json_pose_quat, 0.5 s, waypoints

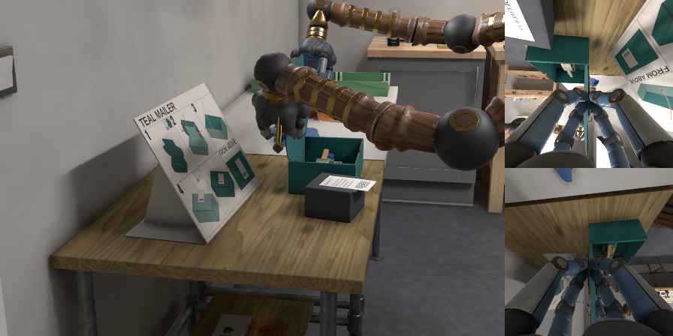R 851 -375 186, 4 57 -82, -64 65 41, 9, tips 0 -14 179, 14 1 180, 1 15 180, -13 0 180. L 851 -13 189, 6 -80 -59, 66 48 -58, 6, tips 0 12 179, 13 -1 179, 1 -13 179, -12 0 179. Base. Camera 556 1637 600, 21 -93 -29, -98 -22 -2
{"right": {"position": [0.851, -0.375, 0.186], "rotation": [0.122, -0.320, 0.899, 0.274], "gripper": 0.009, "thumb": [0.000, -0.014, 0.179], "index": [0.014, 0.001, 0.180], "middle": [0.001, 0.015, 0.180], "ring": [-0.013, 0.000, 0.180]}, "left": {"position": [0.851, -0.013, 0.189], "rotation": [0.184, 0.301, 0.841, -0.411], "gripper": 0.006, "thumb": [0.000, 0.012, 0.179], "index": [0.013, -0.001, 0.179], "middle": [0.001, -0.013, 0.179], "ring": [-0.012, 0.000, 0.179]}, "base": [0.000, 0.000, 0.000]}

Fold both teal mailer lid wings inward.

{"right": {"position": [0.824, -0.365, 0.186], "rotation": [0.180, -0.113, 0.948, 0.238], "gripper": 0.000, "thumb": [0.000, 0.007, 0.167], "index": [-0.013, 0.000, 0.162], "middle": [0.000, -0.012, 0.162], "ring": [0.012, 0.000, 0.163]}, "left": {"position": [0.821, -0.024, 0.189], "rotation": [0.272, 0.107, 0.887, -0.358], "gripper": 0.000, "thumb": [0.000, -0.012, 0.163], "index": [-0.019, 0.000, 0.155], "middle": [0.000, 0.021, 0.154], "ring": [0.019, 0.000, 0.155]}}
